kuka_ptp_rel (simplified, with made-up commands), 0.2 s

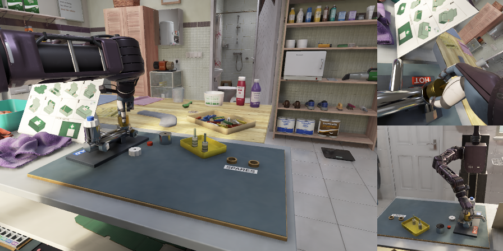R joints 90 22 -104 62 97 -40 0, 650 -37 911, 0 0 -100, 77 64 0, 35, tips 12 15 104, 20 63 105, 5 63 105, -9 34 51, -18 33 46. Torso joints 638. Base. Camera -88 -573 1155, 90 32 -30, 34 -94 -1

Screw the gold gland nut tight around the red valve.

PTP_REL {A1 3.82, A2 -0.83, A3 -6.88, A4 5.11, A5 -11.56, A6 1.69, A7 25.67}
GRIP(20.8)
SET_thumb({thumb_x 0.0, thumb_y -3.3, thumb_z 0.9})
SET_index({index_x 0.9, index_y 2.2, index_z 0.2})
SET_middle({middle_x 0.0, middle_y 1.2, middle_z 0.2})
SET_ring({ring_x 0.1, ring_y 0.9, ring_z -1.3})
SET_little({little_x -0.3, little_y 1.1, little_z -1.7})
